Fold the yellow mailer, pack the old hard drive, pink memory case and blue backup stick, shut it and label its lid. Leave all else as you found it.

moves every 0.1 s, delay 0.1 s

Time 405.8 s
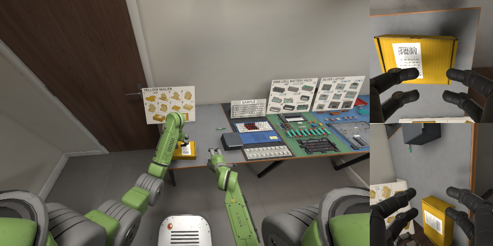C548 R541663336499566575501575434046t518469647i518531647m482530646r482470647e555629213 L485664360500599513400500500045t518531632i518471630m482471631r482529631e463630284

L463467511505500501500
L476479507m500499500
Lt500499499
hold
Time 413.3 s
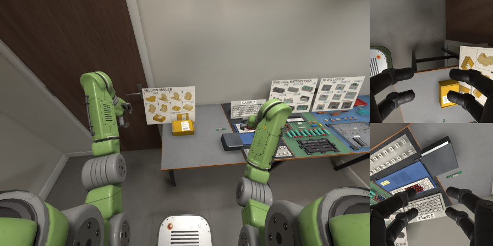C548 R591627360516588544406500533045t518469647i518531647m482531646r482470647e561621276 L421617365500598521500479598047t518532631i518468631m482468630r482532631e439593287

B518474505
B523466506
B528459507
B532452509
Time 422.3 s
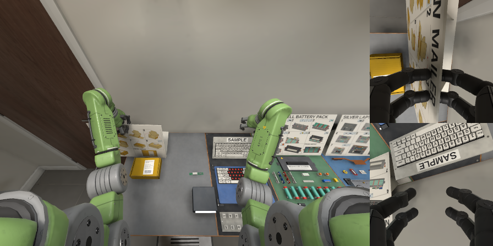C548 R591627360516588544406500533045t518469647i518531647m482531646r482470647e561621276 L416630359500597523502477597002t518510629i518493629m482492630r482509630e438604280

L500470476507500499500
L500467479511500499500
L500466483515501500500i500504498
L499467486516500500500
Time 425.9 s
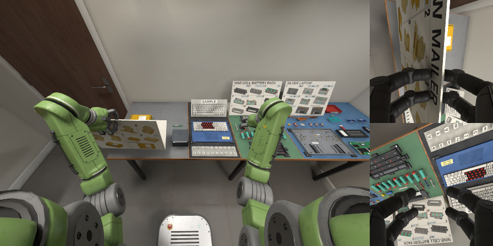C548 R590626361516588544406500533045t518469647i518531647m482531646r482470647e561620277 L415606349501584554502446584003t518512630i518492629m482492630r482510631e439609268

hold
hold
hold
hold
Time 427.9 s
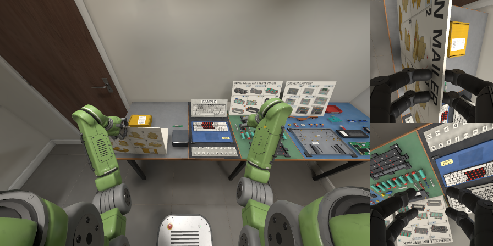C548 R590626361516588544406500533045t518469647i518531647m482531646r482470647e561620277 L415631360501589546502454589003t518512630i518493628m482492629r482510630e440619271

L501505534493500500500
L500507532493500500500
L500509531493499500500
L500510530494499500500
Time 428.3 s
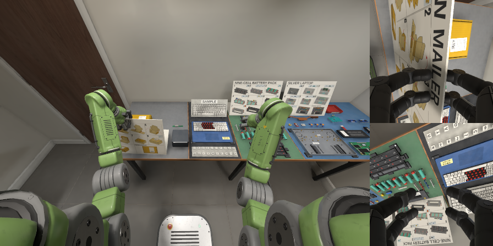C548 R590627360516588544406500533045t518469647i518531647m482531646r482470647e561620276 L416633374501594534502465594004t518512630i518493628m482492629r482511631e436611286

L500511527495500500500t500494496i500502501m500505499r500489492
L499511524495500500500
L499510519496499500500
L499508515497499500500
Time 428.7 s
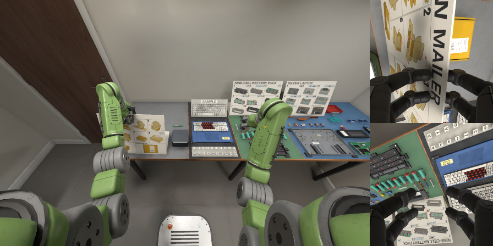C548 R590627360516588544406500533045t518469647i518531647m482531646r482470647e561620276 L416637386501597525502475597004t518513631i518493627m482492629r482512631e435603299

L500507512498500500500
L500506510498500500500
L499504506
Li500501502m500505500r500487491
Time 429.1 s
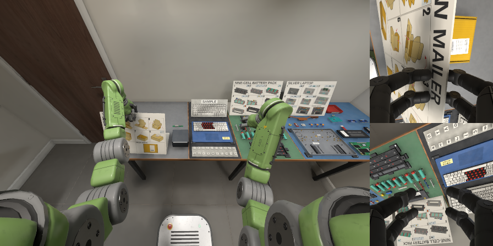C548 R591627360516588544406500533045t518469647i518531647m482531646r482470647e561620276 L416640391501598520502480598004t518513631i518493627m482491629r482512631e434599306

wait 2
Lt500495496m500503500r500491493
Lt500499499i500500501m500501500r500497498
Lt500501500i500499500m500499500r500501500
Lt500501500r500501500
L500501498500500500500t500502500i500497501m500498501r500502500
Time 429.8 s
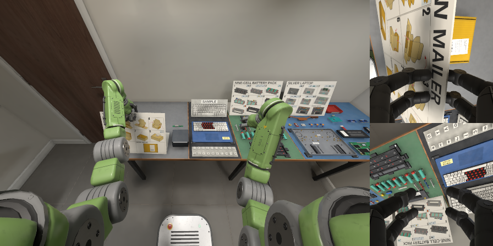C548 R591627360516588544406500533045t518469647i518531647m482531646r482470647e561620276 L416640392501598521502479598006t518514631i518493627m482491628r482513632e434598307

Lt500503500i500497501m500497501r500502500
Lt500506499i500492501m500491501r500506499
L500499499t500510501i500486502m500486501r500510499
Lt500508500i500486502m500487501r500510499
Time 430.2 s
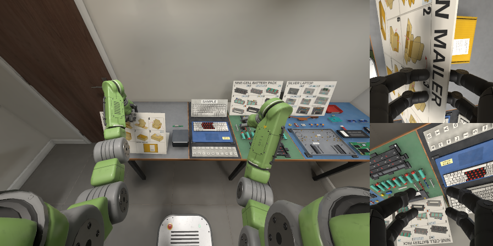C548 R591627360516588544406500533045t518469647i518531647m482531646r482470647e561620276 L416640392501598520502480598013t518518631i518489628m482488629r482516632e435599306

Lm500491501
Li500495501
hold
hold
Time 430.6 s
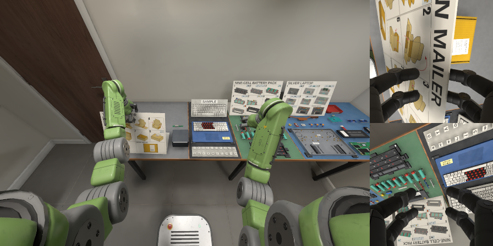C548 R591627360516588544406500533045t518469647i518531647m482531646r482470647e561620276 L416640392501598520502479598035t518526631i518475630m482475630r482526631e434599306

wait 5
L500496500
L500486503
L500475505501500500500
L501465501503500500500
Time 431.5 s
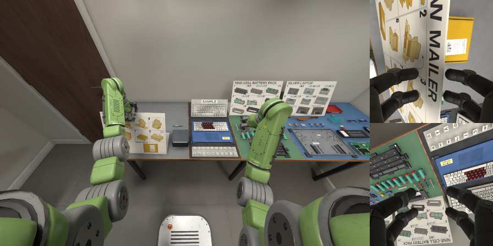C548 R591627360516588544406500533045t518469647i518531647m482531646r482470647e561620276 L416635393501598521502479598035t518526631i518475630m482474630r482526631e434595308

L501459494505500500500
L500459481507500500500
L499463468509500500500
L499474457510500500500
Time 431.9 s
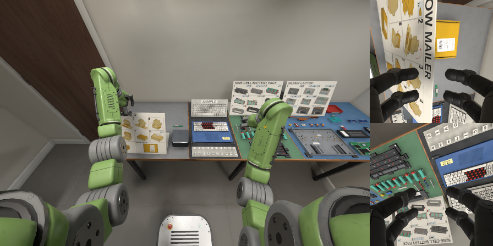C548 R591627360516588544406500533045t518469647i518531647m482531646r482470647e561620275 L416619387500595531502469595035t518526631i518475630m482474630r482526631e434595301

L499481452511500499500
L499485451510500499500
L499486450510500499500
L499487450510501499500
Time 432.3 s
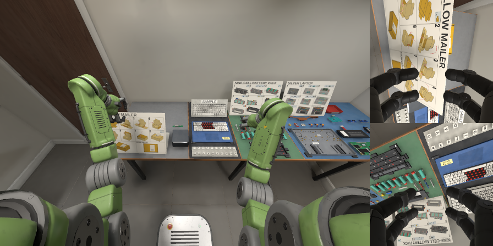C548 R591626360516588544406500533045t518469647i518531647m482531646r482470647e561620276 L415611367500588548501452588035t518526631i518475630m482474630r482526631e436605282

L499488455508501500500
L500493472504500500500
hold
hold
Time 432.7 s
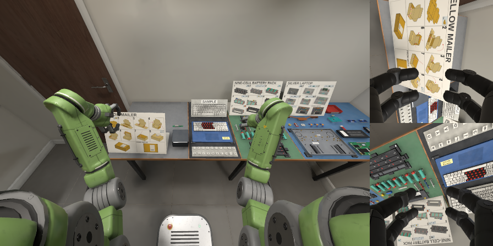C548 R591626361516588544406500533045t518469647i518531647m482531646r482470647e561620277 L415607355501583555502445583035t518526631i518475630m482474630r482526631e438610273

hold
hold
hold
L500499497
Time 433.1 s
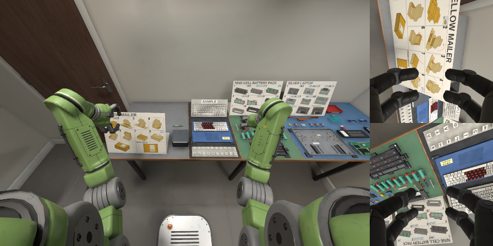C548 R591627360516588544406500533045t518469647i518531647m482531646r482470647e561620276 L415608355501584554502446584035t518526631i518475630m482474630r482526631e438609272

L500499497
hold
hold
hold
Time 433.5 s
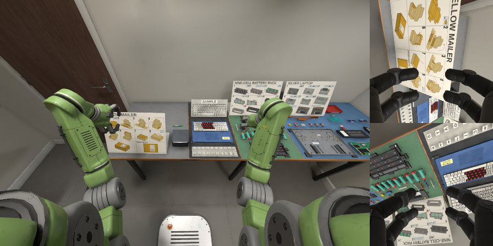C548 R591627361516588544406500533045t518469647i518531647m482531646r482470647e561620276 L415608355501584554502446584035t518526631i518475630m482474630r482526631e438610272

hold
hold
hold
hold
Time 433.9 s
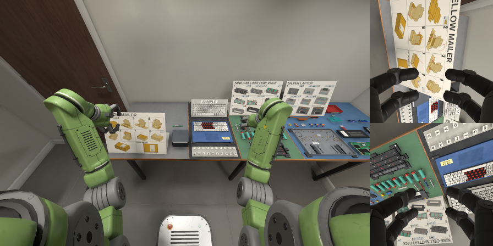C548 R591627360516588544406500533045t518469647i518531647m482531646r482470647e561620276 L415608355501584554502446584035t518526631i518475630m482474630r482526631e438610272

hold
hold
hold
hold
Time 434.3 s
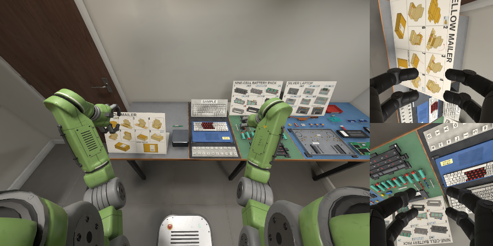C548 R591627361516588544406500533045t518469647i518531647m482531646r482470647e561620276 L415608355501584554502446584035t518526631i518475630m482474630r482526631e438610272

done
